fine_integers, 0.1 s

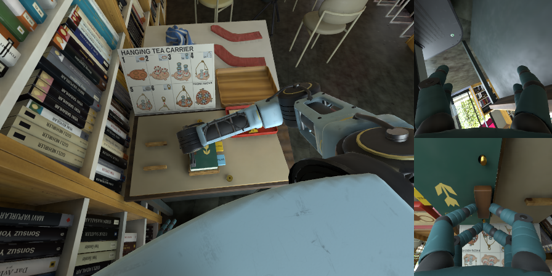R 455 -141 878, 43 -18 -88, 37 93 0, 17, tips 19 -16 130, 19 17 130, -19 5 126, -19 -5 126. L 184 86 649, 24 -71 -66, 88 -12 46, 112, tips 19 66 131, 19 -66 131, -19 -66 131, -19 66 131. Base. Head -27 60. Camera 111 -31 1529, 44 -23 -87, -46 -89 0
45457,-14133,87825,5054,26106,-1304,1660,1853,-1574,12964,1857,1706,13041,-1857,515,12627,-1857,-530,12617,18381,8605,64927,18728,13509,-3033,11170,1857,6609,13104,1857,-6615,13101,-1857,-6615,13101,-1857,6612,13102,0,0,0,-4747,10508

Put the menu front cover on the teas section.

45448,-14147,87848,5053,26107,-1303,1472,1794,-1678,12968,1857,1863,13044,-1857,568,12629,-1857,-684,12620,18383,8591,64928,18728,13502,-3023,11170,1857,6612,13103,1857,-6616,13100,-1857,-6616,13100,-1857,6616,13100,3,3,2,-4743,10486
